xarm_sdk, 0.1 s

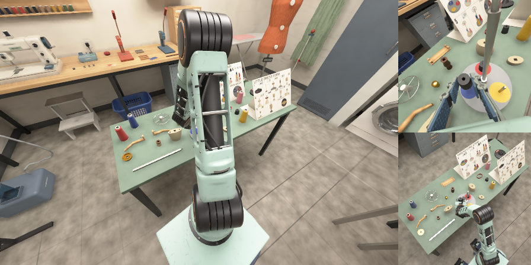R 506 -274 118, 45 -54 -71, -77 -64 0, 34. Base. Camera -17 87 705, 53 -41 -74, -61 -79 0
arm.set_servo_cartesian([505.5, -273.7, 118.0, 179.9, -44.9, -50.0])
arm.set_gripper_position(211)
base.move(0.0, 0.0, 0.0)

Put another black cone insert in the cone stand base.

arm.set_servo_cartesian([505.7, -273.6, 110.2, 180.4, -44.8, -50.4])
arm.set_gripper_position(152)
base.move(-0.1, 0.0, 0.0)
